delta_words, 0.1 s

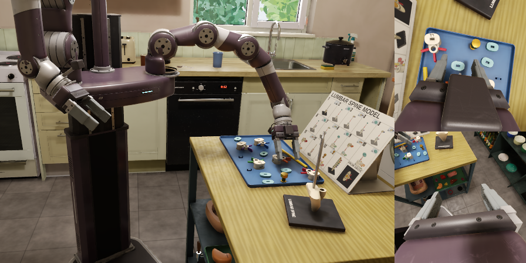R -256 324 883, 77 62 -14, -7 -13 -99, 94. L 379 556 1195, 11 78 -61, -99 0 -17, 60. Base. Camera 627, 2 36 93, 100 -4 0

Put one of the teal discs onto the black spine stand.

R right 0 tipaway 0 L down 3 B500500500
